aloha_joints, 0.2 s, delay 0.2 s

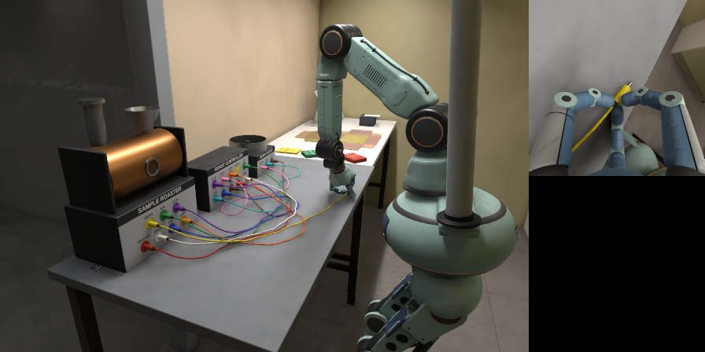R joints 19 41 133 90 -33 63, 242 -251 7, -20 -55 -81, -96 -7 28, 11, tips 0 -13 133, 14 7 133, -10 7 133. Torso joints 288. Base. Camera 4 1033 534, 40 -85 -34, -91 -42 -1
[0.336, 0.718, 2.326, 1.563, -0.580, 1.093, 0.08, 0.000, -0.013, 0.133, 0.014, 0.007, 0.133, -0.010, 0.007, 0.133, 0.288, 0.000, 0.000, 0.000]

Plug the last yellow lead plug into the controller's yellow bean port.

[0.337, 0.729, 2.322, 1.554, -0.578, 1.103, 0.00, 0.000, -0.009, 0.131, 0.010, 0.005, 0.130, -0.006, 0.004, 0.130, 0.287, 0.000, 0.000, 0.000]
